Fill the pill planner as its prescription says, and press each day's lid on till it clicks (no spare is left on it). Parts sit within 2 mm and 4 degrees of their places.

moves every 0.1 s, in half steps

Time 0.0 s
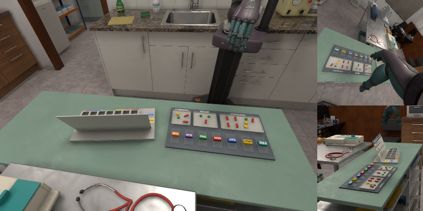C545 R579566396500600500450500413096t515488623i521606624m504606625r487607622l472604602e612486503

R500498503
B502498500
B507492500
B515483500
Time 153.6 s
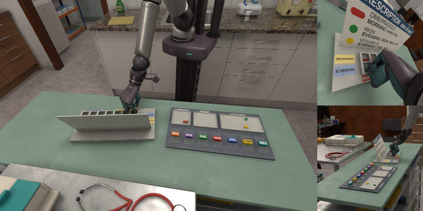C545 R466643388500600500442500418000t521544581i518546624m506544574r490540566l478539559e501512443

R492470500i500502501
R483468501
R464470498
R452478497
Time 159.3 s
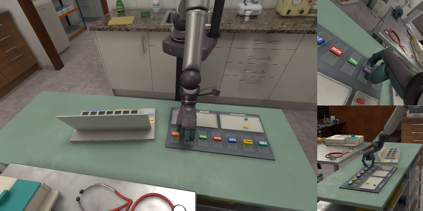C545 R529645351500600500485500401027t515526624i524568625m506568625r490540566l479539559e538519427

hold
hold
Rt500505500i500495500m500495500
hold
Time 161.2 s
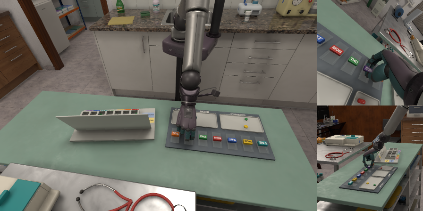C545 R529645351500600500484500401014t515532625i524560626m506561626r490540559l479540553e538520426

R500488503r500501499l500501499
R499474504
R495452506
R488438513m500496498r500501499
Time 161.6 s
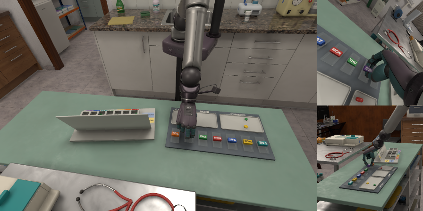C545 R529641351500600500484500401014t515532625i524560626m506561626r490541558l478541552e538517428

R465440536500498500500
R442456561
R421476582501498499500
R413488591501496499500
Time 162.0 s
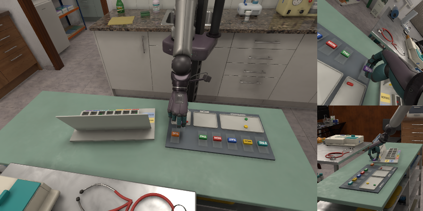C545 R519634361500600500486500401014t515531625i524560626m506560625r490542558l478541552e529509437

R406496590500494500500
R398498584500494500500
R391498571500494500500
R383498559
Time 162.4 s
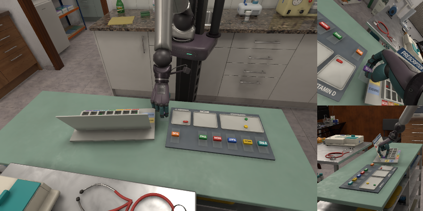C545 R502633375499600500489500401014t515531625i524560626m506560625r490542558l478541552e509506447

R378498546500494500500
R373500537
R370500528500494497500
R368498521500496497500
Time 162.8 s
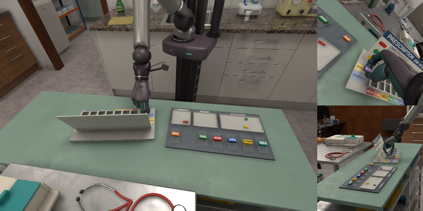C545 R480634381500600500493500400014t515531625i524560626m506560625r490542558l478541552e486510460

R365498516499496499500
R366498512500496500500
R369498506500494500500
R370498502
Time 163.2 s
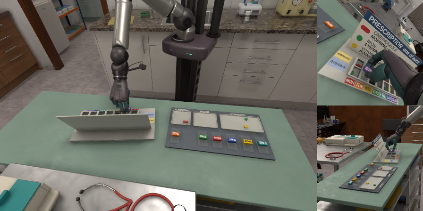C545 R457633383500600500496500400014t515531625i524560625m506560625r490542558l478541552e467523475

R368498500497494500500
R370500499
R370500499499494501500
R371498497
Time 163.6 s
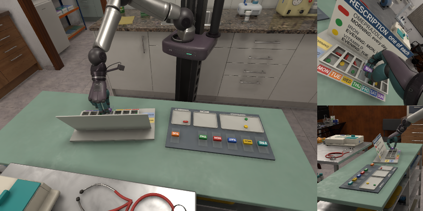C545 R434633382500600500499500400014t515532625i524560625m506560625r490542558l478541552e456538484

R374498497500496500500
R378498498500496500500
R392500497
R408500498
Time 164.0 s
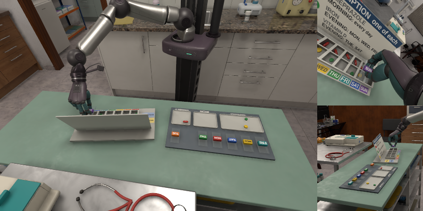C545 R413634382501600500501500400014t515531625i524560625m506560625r490542558l478541552e452551482

R432504498
R452508500
R476508500
hold
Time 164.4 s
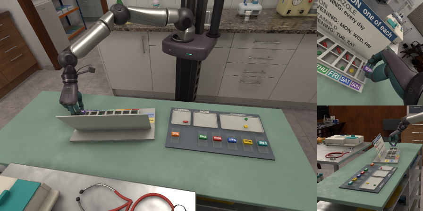C545 R405635382501600500501500400014t515532625i524560625m506560625r490542558l478541552e451558478

hold
R501498501
hold
R501500501
R504510501
R504522501
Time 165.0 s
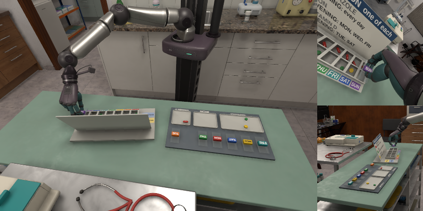C545 R405635382500600500501500400014t515532625i524560625m506560625r490542558l478541552e451559478

R504526501
R503524500e497522495
R501518501e497520500
R501518501
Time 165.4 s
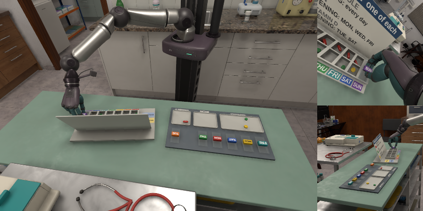C545 R405640381500600500501500400014t515531625i524560625m506560625r490542558l478541552e451562477

R501516501
R501524501
R501530501
R501534501
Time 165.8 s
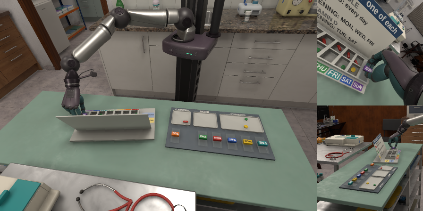C545 R405640382500600500501500400014t516531625i524560625m506560625r490542558l478541552e451563477

hold
hold
R503524500
R504514501
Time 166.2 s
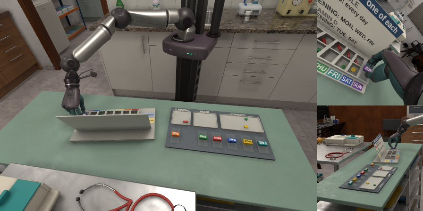C545 R405640382500600500501500400014t516531625i524560625m506560625r490542558l478541552e451563476

R504504501
R501496501
R501492501
R501490501
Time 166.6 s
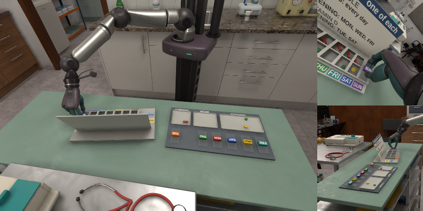C545 R405640381500600501501501400014t515531625i524560625m506560625r490542558l478541552e451562477

hold
hold
hold
Rt500505498i500498499m500498499
R501494501t500499500i500499500m500499500
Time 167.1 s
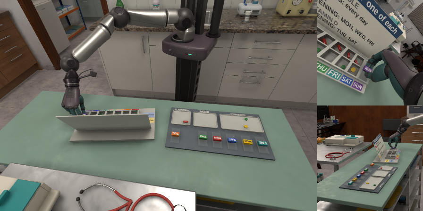C545 R405640381500600500501500400015t515531625i524561626m507561625r490542558l478541552e451562477

Rt500498500i500502500m500502500
R501492501t500496500i500504500m500504500
R504480501t500493500i500508500m500508500r500500502l500500502
R507466501t500495500i500506500m500506500r500499504l500499504
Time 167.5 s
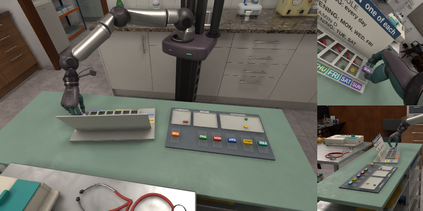C545 R405638381500600500501500400026t515525625i524566626m507566625r490541559l478541553e451561478

R526454501t500498500
R548450503t500501499l500500503
R581460503r500500502l500500502
R606476504500502500500r500500502
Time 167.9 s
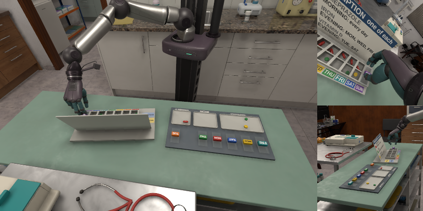C545 R414630382500600500501500400028t515525624i524568626m507568625r490541562l478540557e452552481

R624492506500504500500l500500502
R632498505500504500500r500500502e525424517
R634498507500504500500r500500502e531424504
R635498505500504500500l501499501e538424491
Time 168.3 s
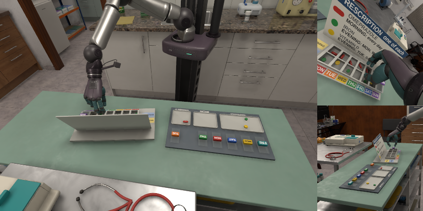C545 R436630382500600500498500400028t515525624i524568626m507568625r490541565l478540559e456538485

R634498507500504500500r500500502
R633498504500504500500
R632500505501504499500
R633500504501504499500
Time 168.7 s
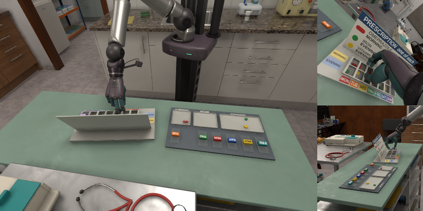C545 R459630383500600500496500400028t515525624i524568626m507568625r490541566l479539560e465524479

R632500503500504500500
R632498500500504500500
R631498494500506500500
R631498488
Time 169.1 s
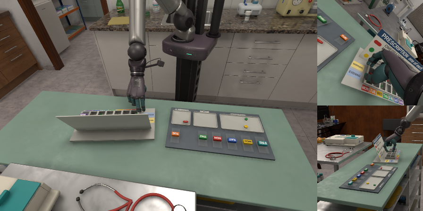C545 R482630382500600500493500400028t515525624i524568626m507568625r490541566l479539560e482511467

R631498480500506500500
R629498476
R627498469500504500500
R627498463500504500500
